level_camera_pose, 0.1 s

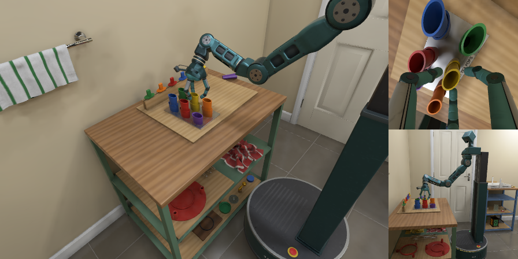R -34 581 945, -9 100 -3, 70 9 71, 50, tips 0 -33 152, 30 17 153, -29 17 152. Base. Camera 679, -4 65 76, 100 6 0
R492645486491600497570509571050t500500500i500500500m500500500 B500500500

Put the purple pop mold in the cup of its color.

R493641489487599496573512568050t500499500
